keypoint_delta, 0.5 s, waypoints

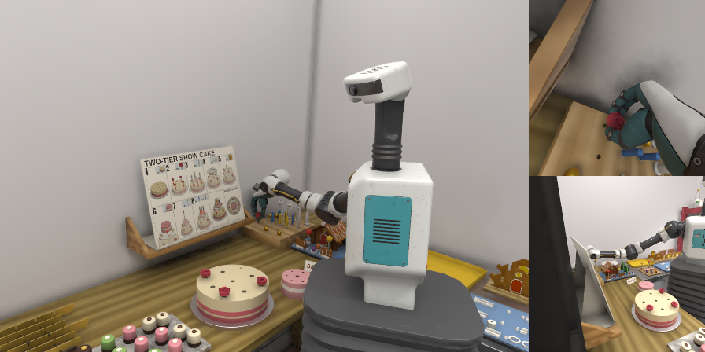R -5 602 1674, -4 100 5, -60 -6 80, 22, tips 15 27 124, 24 62 125, 7 65 125, -10 40 60, -21 40 55. Base. Camera 691, 1 25 97, 100 -4 0

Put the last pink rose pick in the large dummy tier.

R499383490489499513506500489t502514497i499493498m500493498r500501496l500501498 B500500500
